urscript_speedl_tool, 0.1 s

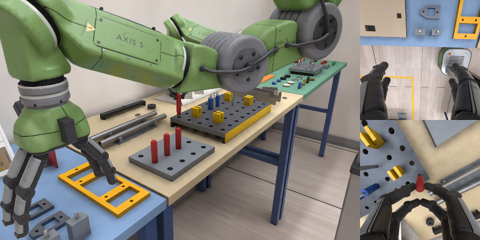R -15 335 1082, 0 100 0, -93 0 -36, 14, tips 18 -14 147, 18 15 146, -18 7 143, -18 -7 143. L -178 270 364, 0 100 0, 63 0 78, 126, tips 18 74 147, 18 -74 147, -18 -74 147, -18 74 147. Base. Camera 1322, 0 38 93, 100 1 0

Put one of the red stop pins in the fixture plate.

speedl(in_tool([0.006, 0.001, 0.037, 0.05, 0.00, 0.00]), a=5) # right
rq_move(255) # right
set_thumb([0.000, 0.000, 0.000]) # right
set_index([0.000, 0.000, 0.000]) # right
set_middle([0.000, 0.000, 0.000]) # right
set_ring([0.000, 0.000, 0.000]) # right
speedl(in_tool([0.000, 0.000, 0.000, 0.00, 0.00, 0.00]), a=5) # left
rq_move(0) # left
set_thumb([0.000, 0.000, 0.000]) # left
set_index([0.000, 0.000, 0.000]) # left
set_middle([0.000, 0.000, 0.000]) # left
set_ring([0.000, 0.000, 0.000]) # left
set_base([0.000, 0.000, 0.00])
